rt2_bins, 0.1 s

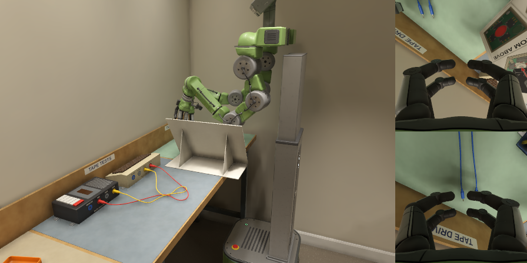R 560 -92 106, 6 -1 -100, -54 84 -4, 20, tips 18 -18 131, 18 18 131, -18 18 131, -18 -17 131. L 503 153 207, 42 -4 -90, -56 78 -30, 19, tips 19 18 131, 18 -18 131, -18 -18 131, -18 18 131. Base. Camera -287 1566 660, 41 -86 -31, -91 -42 -2

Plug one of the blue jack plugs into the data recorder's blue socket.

0 131 130 116 128 132 133 216 128 128 128 128 128 128 128 128 128 128 128 128 128 128 128 128 128 128 216 128 128 128 128 128 128 128 128 128 128 128 128 128 128 128
